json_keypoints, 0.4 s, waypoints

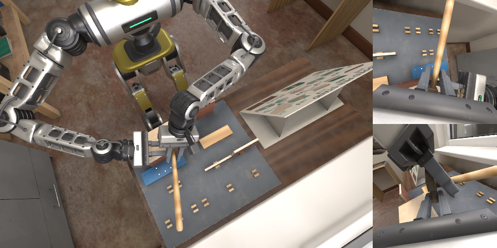R 465 -102 174, 35 88 -31, 93 -38 -1, 17. L 502 -106 192, 31 -44 -84, -35 -88 33, 23. Base. Camera 638 -88 806, -33 11 -94, 47 88 -6
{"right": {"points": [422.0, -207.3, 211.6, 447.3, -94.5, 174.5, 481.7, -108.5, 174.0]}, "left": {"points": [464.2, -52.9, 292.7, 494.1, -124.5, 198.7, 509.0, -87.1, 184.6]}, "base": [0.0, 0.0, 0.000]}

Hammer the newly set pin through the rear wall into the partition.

{"right": {"points": [421.7, -207.4, 211.8, 455.1, -97.8, 174.8, 473.6, -105.3, 174.5]}, "left": {"points": [476.3, -61.2, 291.7, 491.1, -126.2, 189.7, 506.4, -88.6, 176.8]}}
